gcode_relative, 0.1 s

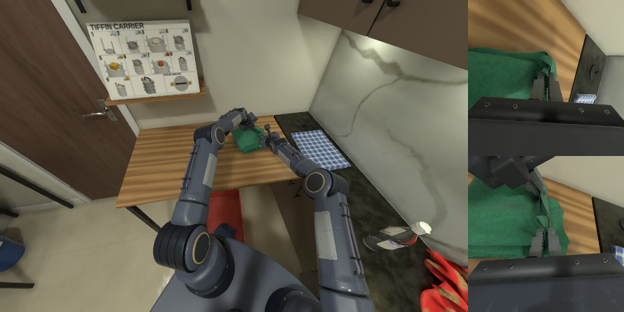R 748 222 85, 67 54 -51, 73 -59 34, 7. L 817 322 82, 66 -13 -74, 61 -48 63, 6. Base. Head 29 49. Camera 43 39 719, 58 32 -75, 48 -88 0

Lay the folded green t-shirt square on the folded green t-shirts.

T1 G91 G1 X0.9 Y-0.6 Z-0.6 A0.0 B0.0 C0.0 S7.5
T2 G91 G1 X0.2 Y-0.5 Z-0.4 A0.0 B0.0 C0.0 S5.2
